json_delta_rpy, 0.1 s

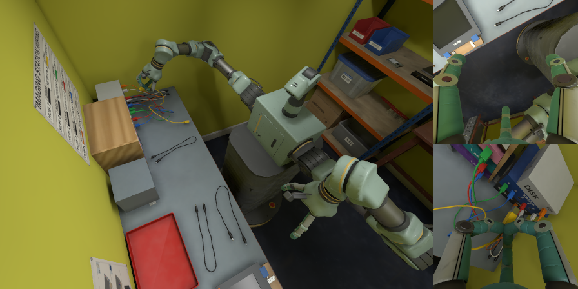R 490 -553 989, 51 -14 -85, 8 -97 21, 1, tips 0 -11 132, 6 1 130, -4 7 133. L 270 334 1126, 0 0 -100, 0 -100 0, 142, tips 0 82 147, 71 -41 147, -71 -41 147. Base. Camera 630 328 1714, -34 -45 -82, -86 49 9

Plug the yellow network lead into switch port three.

{"right": {"position": {"x": 6.8, "y": -8.2, "z": -16.5}, "rotation": {"roll": 0.1, "pitch": -0.1, "yaw": 0.2}}, "left": {"position": {"x": 0.2, "y": -0.3, "z": 0.0}}}
